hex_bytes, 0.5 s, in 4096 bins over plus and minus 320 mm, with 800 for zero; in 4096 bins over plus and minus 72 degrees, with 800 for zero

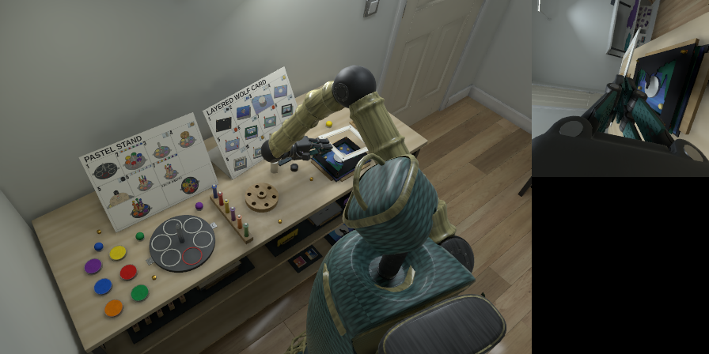R 239 1140 1144, 92 21 34, -20 98 -5, 1. Base. Camera 1257, 0 76 65, 100 0 0

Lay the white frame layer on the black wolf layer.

80D8637D780A80E7A7FFF800800800
